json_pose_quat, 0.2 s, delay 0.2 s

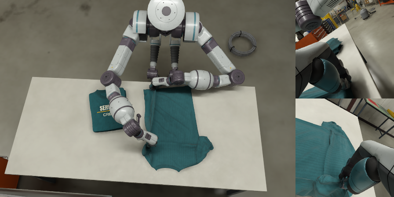R 942 -59 943, -2 -5 -100, 33 94 -6, 0, tips 20 47 154, 29 64 155, 7 61 154. L 481 -59 834, 2 -26 -97, -7 96 -26, 0, tips 19 -49 154, 31 -63 155, 6 -63 154. Base. Camera 1399 15 2638, -41 -6 -91, -8 100 -3
{"right": {"position": [0.942, -0.059, 0.943], "rotation": [0.006, -0.165, -0.986, 0.028], "gripper": 0.000, "thumb": [0.020, 0.047, 0.154], "index": [0.029, 0.064, 0.155], "middle": [0.007, 0.061, 0.154]}, "left": {"position": [0.481, -0.059, 0.834], "rotation": [0.006, -0.037, 0.991, -0.130], "gripper": 0.000, "thumb": [0.019, -0.049, 0.154], "index": [0.031, -0.063, 0.155], "middle": [0.006, -0.063, 0.154]}, "base": [0.000, 0.000, 0.000]}

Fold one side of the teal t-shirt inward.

{"right": {"position": [0.944, -0.011, 0.926], "rotation": [0.007, -0.177, -0.983, 0.050], "thumb": [0.026, 0.081, 0.139], "index": [0.029, 0.040, 0.144], "middle": [0.007, 0.052, 0.149]}, "left": {"position": [0.480, -0.059, 0.835], "thumb": [0.025, -0.084, 0.139], "index": [0.028, -0.040, 0.144], "middle": [0.007, -0.054, 0.149]}}
